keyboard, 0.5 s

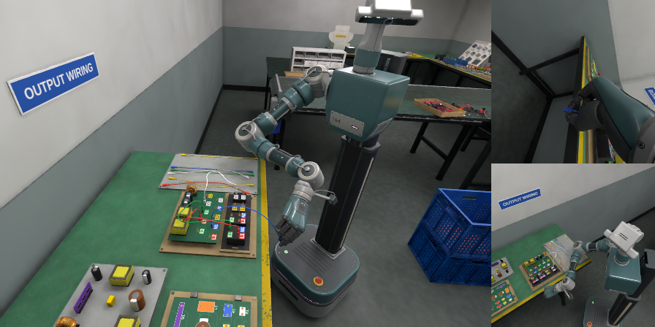R 143 627 548, -49 86 -14, -7 -20 -98, 0, tips 15 36 124, 16 56 125, 7 44 68, -9 40 60, -21 39 55. Base. Camera 1425, 3 54 84, 100 -5 0

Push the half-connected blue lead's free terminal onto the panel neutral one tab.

> a52 r92 s2 k8 l7 middle 0 0 -4 ring -1 1 -2 little 0 1 -3
